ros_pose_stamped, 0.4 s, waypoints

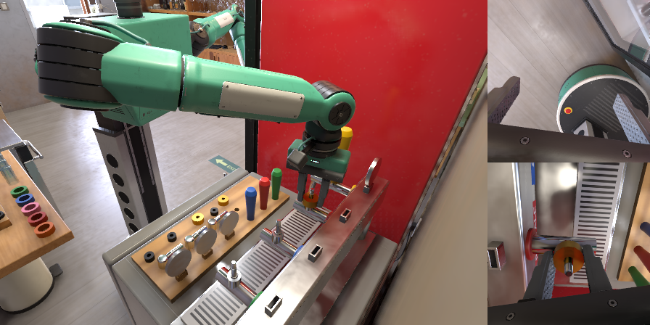R 699 -190 1050, 0 -1 -100, -100 1 0, 32. L 245 482 832, 1 -1 -100, 48 -88 1, 110. Base. Camera 780 -649 1431, -39 74 -55, 88 47 -1
right_pose: {position: {x: 0.6988, y: -0.1899, z: 1.0501}, orientation: {x: 0.704, y: -0.710, z: 0.002, w: 0.003}}
right_gripper: {position: 0.0322}
left_pose: {position: {x: 0.2453, y: 0.4816, z: 0.8317}, orientation: {x: 0.969, y: 0.248, z: 0.002, w: 0.005}}
left_gripper: {position: 0.1100}
base: {forward: 0.0000, left: 0.0000, turn_left: 0.000}

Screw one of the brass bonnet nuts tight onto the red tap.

right_pose: {position: {x: 0.6985, y: -0.1912, z: 1.0481}, orientation: {x: 0.321, y: -0.947, z: 0.005, w: 0.001}}
right_gripper: {position: 0.0223}
left_pose: {position: {x: 0.2452, y: 0.4812, z: 0.8319}, orientation: {x: 0.969, y: 0.248, z: 0.003, w: 0.005}}
base: {forward: 0.0001, left: -0.0001, turn_left: 0.000}
